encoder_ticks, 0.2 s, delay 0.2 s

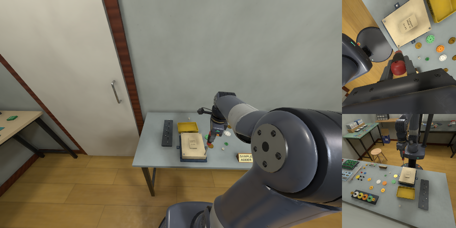R joints 9 11 97 0 72 -86, 410 -52 1033, 1 0 -100, 97 -23 1, 31. Torso joints 469. Base. Camera 26 155 1505, 77 1 -64, 2 -100 0
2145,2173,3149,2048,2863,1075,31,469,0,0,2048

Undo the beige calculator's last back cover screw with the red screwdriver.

2144,2173,3149,2048,2867,1690,22,469,0,0,2048
